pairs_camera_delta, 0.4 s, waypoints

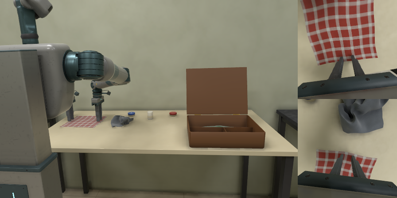R -369 148 1689, 2 97 22, -16 22 -96, 33. L -595 150 1728, 6 98 21, -17 22 -96, 33. Base. Camera 535, -4 -97 -23

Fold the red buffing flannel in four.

R: position x=+1 y=+7 z=+1 rotation rx=+0.3 ry=-0.1 rz=-0.1 | L: position x=+2 y=+8 z=+2 rotation rx=+0.2 ry=+0.0 rz=+0.0 grip=-1 | base forward=+0 left=+0 turn_left=+0.0
